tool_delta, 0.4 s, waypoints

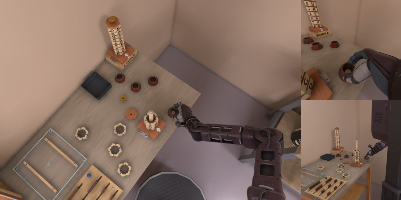R 117 1030 281, -55 82 16, 27 0 96, 35, tips 13 16 104, 20 63 106, 5 63 105, -8 33 53, -17 33 47. Base. Camera 1083, 0 95 32, 100 0 0

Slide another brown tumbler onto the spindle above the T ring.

R559489433518500475485t501518496i499490499m500490498r500500497l500500497 B500500500
